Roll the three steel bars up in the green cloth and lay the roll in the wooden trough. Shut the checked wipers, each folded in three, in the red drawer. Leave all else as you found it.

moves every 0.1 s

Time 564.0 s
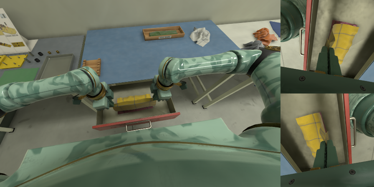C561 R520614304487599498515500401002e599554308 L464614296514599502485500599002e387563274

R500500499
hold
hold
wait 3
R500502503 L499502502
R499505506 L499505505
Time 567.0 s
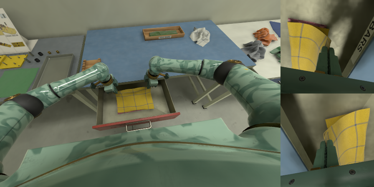C561 R514643340487599498515500401002e584568310 L458642331514599502485500599002e401575278

R499491506 L499492506
R499495505 L499495505
R499502501 L500502502
R500510499 L500510499
R501516497 L500516497
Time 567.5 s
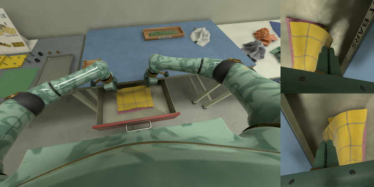C561 R514643342487599498515500401002e583568310 L458642333514599502485500599002e402575279

R501518497 L501518496
R501517496 L501517495
R501513494499500500500 L501513494499500500500
R501511490497500500500 L502510491497500500500
R502509488494500499500 L502509488494500499500
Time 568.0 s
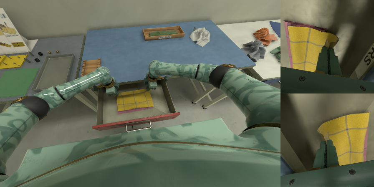C561 R514651338487599495515498401002e582573308 L458650330514599500485503599002e404579277

R502508486492500499500 L502508485492500499500
R502507484491500499500 L502507484491500499500
R503507484491500498500 L502506484491500499500
R503507484491500498500 L502506484491500498500
R503506484491500498500 L503506484491500498500
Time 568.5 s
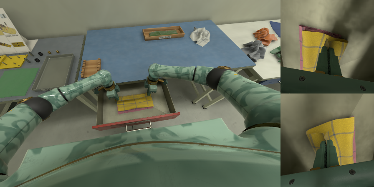C561 R516655330489597480515481403002e580575307 L459655322517597484485519597002e405581277

R502505483491500499500 L503506484491500499500
R502505483491500499500 L503505484491500499500
R503506485492500499500 L502505485492500499500
R502506489494500499500 L501506488494500499500
R501506492499500500500 L501507492499500500500
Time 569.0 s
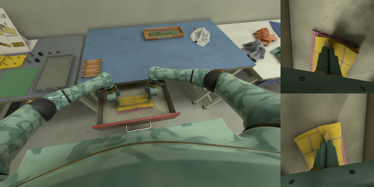C561 R517659322491593465514467407002e578577306 L461658314519593469486533593002e408583277

R501508496505500501500 L501508495505500501500
R501509498510500501500 L501509497510500502500
R500509500514500502500 L500509500514500502500
R499507501515500503500 L499507501515500502500
R500505501512500502500 L500505501512500501500
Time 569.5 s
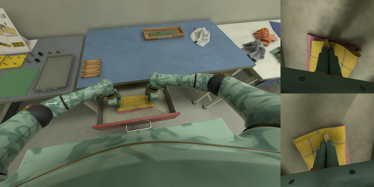C561 R517663322489598484515486402002e583579303 L461663313516598488485515598002e404585271

R500503500508500501500 L501503501508500501500
R500501500504500501500
L500500500502500500500
R500500500
hold
